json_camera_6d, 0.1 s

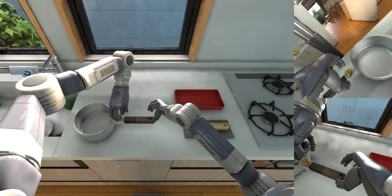R 19 81 691, -50 55 67, 1 -77 64, 50, tips 15 14 124, 24 79 125, 6 79 125, -10 40 66, -22 39 60. L -131 63 669, 0 64 77, 18 -76 63, 50, tips 15 -14 124, 24 -79 125, 6 -80 125, -10 -40 66, -21 -39 60. Base. Camera 672, 0 -64 -77
{"right": {"position": [0.019, 0.081, 0.691], "rotation": [-0.866, -0.324, -0.380, 0.008, -0.770, 0.639], "gripper": 0.050, "thumb": [0.015, 0.014, 0.124], "index": [0.024, 0.079, 0.125], "middle": [0.006, 0.079, 0.125], "ring": [-0.010, 0.040, 0.066], "little": [-0.022, 0.039, 0.060]}, "left": {"position": [-0.131, 0.063, 0.669], "rotation": [-0.984, -0.140, 0.111, 0.179, -0.757, 0.629], "gripper": 0.050, "thumb": [0.015, -0.014, 0.124], "index": [0.024, -0.079, 0.125], "middle": [0.006, -0.080, 0.125], "ring": [-0.010, -0.040, 0.066], "little": [-0.021, -0.039, 0.060]}, "base": [0.000, 0.000, 0.000]}

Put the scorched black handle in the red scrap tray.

{"right": {"position": [0.012, 0.092, 0.694], "rotation": [-0.866, -0.322, -0.383, 0.008, -0.774, 0.634], "gripper": 0.042, "thumb": [0.015, 0.019, 0.124], "index": [0.024, 0.074, 0.125], "middle": [0.006, 0.074, 0.125], "ring": [-0.010, 0.040, 0.066], "little": [-0.021, 0.039, 0.059]}, "left": {"position": [-0.130, 0.073, 0.672], "rotation": [-0.984, -0.137, 0.114, 0.178, -0.757, 0.629], "gripper": 0.042, "thumb": [0.015, -0.019, 0.124], "index": [0.024, -0.074, 0.125], "middle": [0.006, -0.076, 0.125], "ring": [-0.010, -0.040, 0.066], "little": [-0.021, -0.039, 0.060]}, "base": [0.000, 0.000, 0.000]}
